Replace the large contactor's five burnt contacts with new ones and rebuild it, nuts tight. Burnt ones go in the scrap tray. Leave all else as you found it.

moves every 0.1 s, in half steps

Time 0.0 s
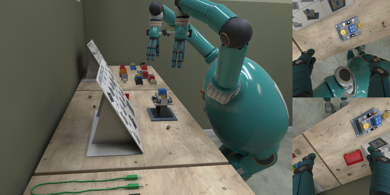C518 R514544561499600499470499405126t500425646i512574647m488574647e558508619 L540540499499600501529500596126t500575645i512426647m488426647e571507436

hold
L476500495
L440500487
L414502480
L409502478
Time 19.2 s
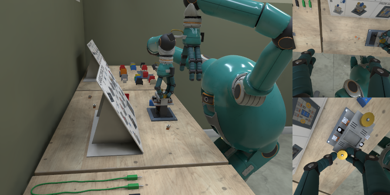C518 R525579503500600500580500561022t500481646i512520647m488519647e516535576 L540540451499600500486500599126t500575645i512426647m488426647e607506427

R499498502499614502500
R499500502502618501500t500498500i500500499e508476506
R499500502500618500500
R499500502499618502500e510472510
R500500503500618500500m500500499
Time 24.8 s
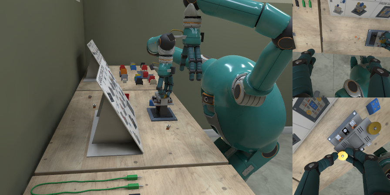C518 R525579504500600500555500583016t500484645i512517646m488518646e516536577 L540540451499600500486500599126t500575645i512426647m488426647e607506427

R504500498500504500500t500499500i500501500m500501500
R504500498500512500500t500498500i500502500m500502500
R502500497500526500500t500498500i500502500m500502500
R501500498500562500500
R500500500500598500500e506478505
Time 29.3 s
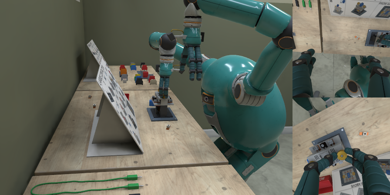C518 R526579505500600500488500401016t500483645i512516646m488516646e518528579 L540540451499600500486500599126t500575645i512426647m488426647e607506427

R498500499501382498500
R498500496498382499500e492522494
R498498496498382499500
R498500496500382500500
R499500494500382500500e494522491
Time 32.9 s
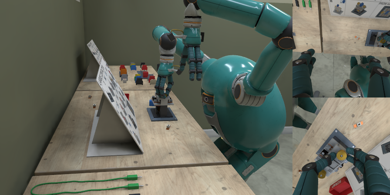C518 R526579504500600500430500428024t500479645i512520647m488520647e524518579 L540540451499600500486500599126t500575645i512426647m488426647e607506427

R503500500500616500500
R501500498500616500500e525468494
R501500498500616500500
R500500497502614501500e512486494
R500500497502612501500e500500497
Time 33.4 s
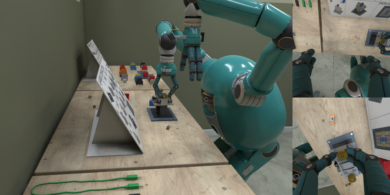C518 R526579504500600500404500527024t500479645i512520647m488520647e529511578 L540540451499600500486500599126t500575645i512426647m488426647e607506427

R500500497499612502500
R498500499499588502500
R500498500500544500500
R500500500
hold
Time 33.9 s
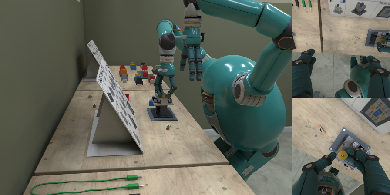C518 R526579503500600500429500570024t500479645i512520647m488521647e531509577 L540540451499600500486500599126t500575645i512426647m488426647e607506427

hold
R500500500500498500500t500504501i500494500m500494500e492510501
R500500500500496500500e486516502
R500500500500490500500t500505500i500499499m500497499e483522502
R501500498500476500500i500501499m500500499e478530503
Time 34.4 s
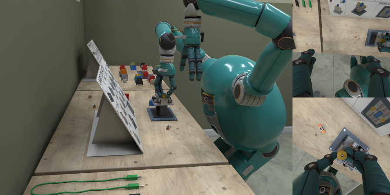C518 R526579504500600500425500566019t500482646i512518647m488518647e528512578 L540540451499600500486500599126t500575645i512426647m488426647e607506427

R501500498500440500500t500507497i500494497m500493497
R500500500500406500500t500512495i500487496m500488496
R502500501500392500500
R502500501500388500500m500488496
R500500500500386500500t500513495
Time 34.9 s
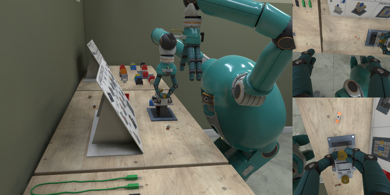C518 R526579504500600500401500483016t500483645i512516646m488517647e522521579 L540540451499600500486500599126t500575645i512426647m488426647e607506427

R500498500501388498500t500514494i500489497m500488496e486528499
R499500502501388498500t500515493i500488496m500487495
R499500502500386497500t500516493m500486495e492516501
R498500499498386499500
R498498499500388500500m500487496e494514498
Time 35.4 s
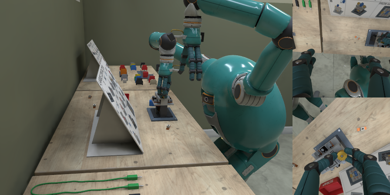C518 R526579504500600500465500406015t500483645i512515646m488516646e518528579 L540540451499600500486500599126t500575645i512426647m488426647e607506427

R498498499500388500500
R497500498500386500500
R497500498501386498500e492524494
R498498496501388498500
R498500496500388500500
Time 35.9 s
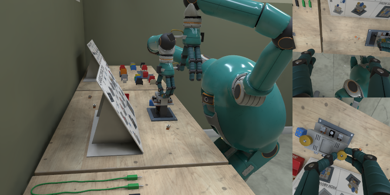C518 R525579504500600500564500423016t500483645i512515646m488516647e516534577 L540540451499600500486500599126t500575645i512426647m488426647e607506427

R498500496500388500500e496516492
R498500496500386500500
R499498494500386500500e500504497
R499500494500388500500e502494497
R499500494500388500500
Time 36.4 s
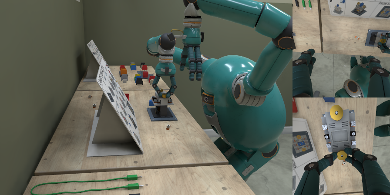C518 R525579504500600500599500516016t500483645i512516646m488516647e515537577 L540540451499600500486500599126t500575645i512426647m488426647e607506427

R502500494501386498500e501502496
R502500494501386498500
R502498494498388499500e503492500
R502500494498396499500e503490502
R502500497500432500500
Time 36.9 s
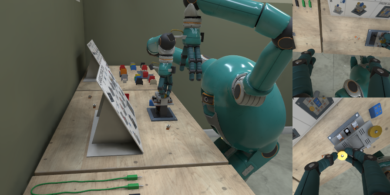C518 R525579504500600500541500591015t500484645i512516647m488517647e516537576 L540540451499600500486500599126t500575645i512426647m488426647e607506427

hold
R502500497
hold
Rt500512495i500490497m500490496
Rt500504499i500497499m500497499
R502500497500504500500t500499500i500501500m500501500
R502500497500512500500t500498500i500502500m500502500
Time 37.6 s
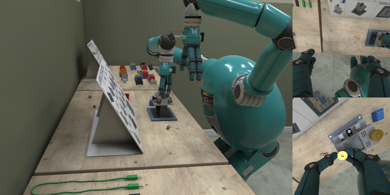C518 R525579503500600500538500593019t500483646i512518647m488518647e516537576 L540540451499600500486500599126t500575645i512426647m488426647e607506427

R501500498500526500500t500497500i500503500m500503500
R501500498499562502500t500497500
R500500500499596502500e505480506
R499500502500614500500
R499500502500618500500i500500499e508474506
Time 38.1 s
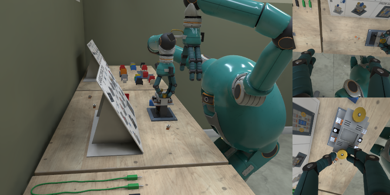C518 R525579503500600500591500542024t500479646i512521647m488521647e517533577 L540540451499600500486500599126t500575645i512426647m488426647e607506427

R499500502500618500500
R499500504499618502500e508474509
R499500504500618500500t500499500
R500500503500618500500m500500499e512472504
R502500501500618500500
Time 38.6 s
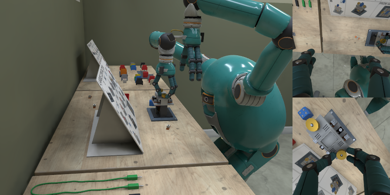C518 R525579504500600500579500439025t500479646i512521646m488521647e519527579 L540540451499600500486500599126t500575645i512426647m488426647e607506427

R502500501502618501500e515470504
R502500501502618501500
R502500501499618502500i500499500e516470502
R502500501499616502500
R503500500500616500500e520468500
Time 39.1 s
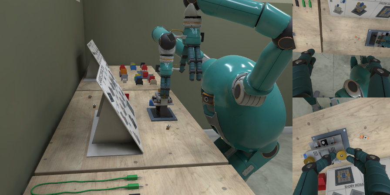C518 R526579504500600500482500402025t500478646i512520646m488521646e523519579 L540540451499600500486500599126t500575645i512426647m488426647e607506427

R503500500500618500500
R501498498499618502500e524468495
R501500498500618500500
R503500500500618500500
R501500498502616501500e514484495
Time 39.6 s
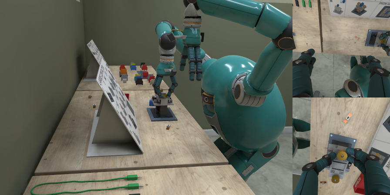C518 R526579504500600500404500471025t500478646i512520646m488521646e529511578 L540540451499600500486500599126t500575645i512426647m488426647e607506427

R500500497502612501500e504496495
R500500497500612500500e501500498
R500500497499612502500e500500500
R498500499500612503500e496506499
R500500500502610501500
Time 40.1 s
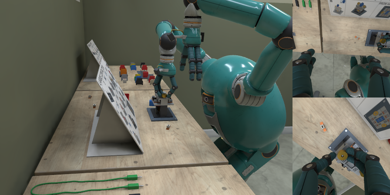C518 R526579503500600500426500567025t500478646i512520646m488521646e529511578 L540540451499600500486500599126t500575645i512426647m488426647e607506427

R500500500500580500500
R500498497500536500500
R500500500500508500500
hold
Rt500502500i500499500m500499500
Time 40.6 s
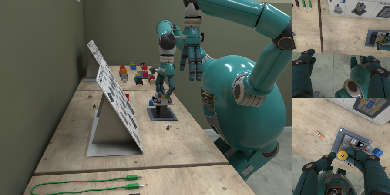C518 R526579503500600500446500584025t500478646i512520646m488521646e530510577 L540540451499600500486500599126t500575645i512426647m488426647e607506427

R500500500500498500500t500505500i500496500m500496500
R500500500500496500500t500505500e492508501
R500500500500492500500t500505500i500501500m500495500e485518504
R500500500500484500500t500505500i500501500m500501500e485518504
R500500500500452500500t500506498i500495499m500496499
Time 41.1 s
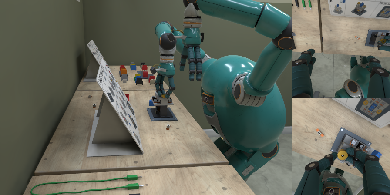C518 R526578503500600500437500578019t500483646i512520647m488519647e528512578 L540540451499600500486500599126t500575645i512426647m488426647e607506427

R500500500500414500500t500514494i500488496m500489496
R502502501500392500500t500516492i500485495m500485495e480528503
R500500503500386500500t500517492i500486495m500485494
R499500502501386498500m500485495
R499500502500386497500t500517492e482528501
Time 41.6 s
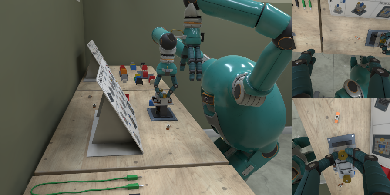C518 R526579504500600500401500489015t500485645i512517646m488518646e523520579 L540540451499600500486500599126t500575645i512426647m488426647e607506427

R497500500500386497500t500518491i500486495m500485494
R497500500500386500500t500521490i500485495m500483494
R498500499500384500500t500523489i500483494m500482493e488526496
R498500499498384499500t500523488i500484494e494512501
R497500498500386497500
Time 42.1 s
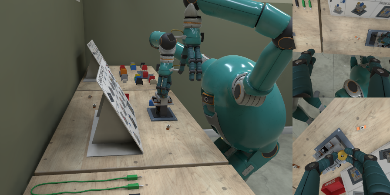C518 R526579505500600500462500408015t500484645i512516646m488517646e519526579 L540540451499600500486500599126t500575645i512426647m488426647e607506427

R497500498500386500500e491520498
R498500496500386500500
R498500496500386500500
R498500496501384498500e493522492
R499500494501384498500
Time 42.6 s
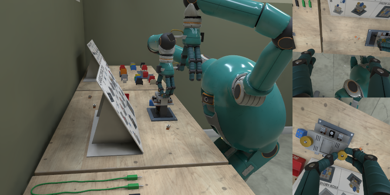C518 R525579505500600500562500422015t500484645i512516646m488516646e517533578 L540540451499600500486500599126t500575645i512426647m488426647e607506427

R499500494500386500500
R499498494498386499500e495518494
R500500493498384499500
R502500494500384500500e500506490
R502500494500386500500e504492495
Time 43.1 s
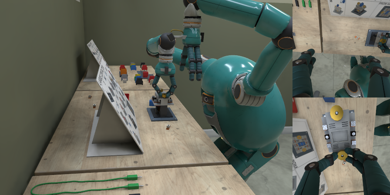C518 R525579504500600500599500516015t500484645i512516646m488516646e515538577 L540540451499600500486500599126t500575645i512426647m488426647e607506427

R502500494501386498500e505486496
R504498495501384498500
R504500495500384500500e499510492
R504500495498386499500
R505498496498386499500
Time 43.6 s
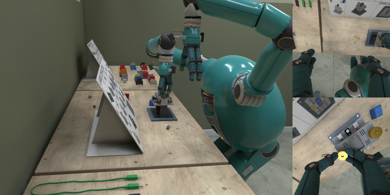C518 R525579503500600500535500594015t500485645i512517646m488517646e515539575 L540540451499600500486500599126t500575645i512426647m488426647e607506427

R505496496500418500500
R504494498500464500500
hold
hold
R501498498t500515494i500489496m500488496
R501500498500504500500t500504499i500497499m500497499
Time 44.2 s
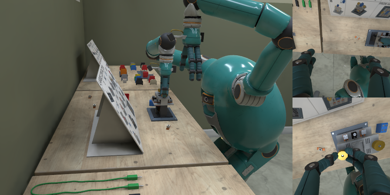C518 R525579503500600500509500600015t500485645i512517646m488517647e515541575 L540540451499600500486500599126t500575645i512426647m488426647e607506427

R501500498500512500500t500499500i500501500m500501500
R501500498500524500500t500498500i500502500m500502500e502490504
R501500498500558500500t500497500i500502500m500502500
R500500500499592502500e509462512
R499502502499608502500e511456516
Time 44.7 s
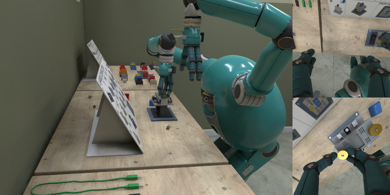C518 R525578503500600500557500582022t500481645i512521647m488520647e516537576 L540540451499600500486500599126t500575645i512426647m488426647e607506427

R499500502500610500500
R499502502500610500500e508476506
R499500502500610500500
R500498503500610500500e510474507
R500500503500612500500
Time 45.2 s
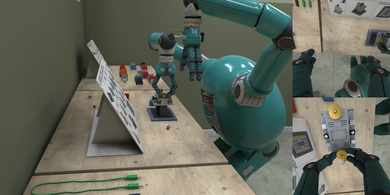C518 R525579504500600500600500494023t500480646i512521647m488520647e518529578 L540540451499600500486500599126t500575645i512426647m488426647e607506427

R500500503502612501500
R500500503500610500500t500500499
R500500503500610500500
R502500501500610500500
R503500500500612503500e514472501
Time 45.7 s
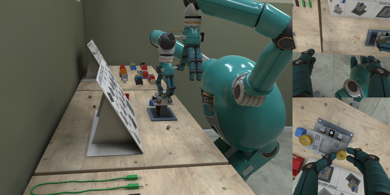C518 R525579504500600500546500411024t500479645i512521647m488520647e520525579 L540540451499600500486500599126t500575645i512426647m488426647e607506427

R503500500500604503500
R502498501500564500500
R500500500498524499500
R498500499500504500500
R500500500
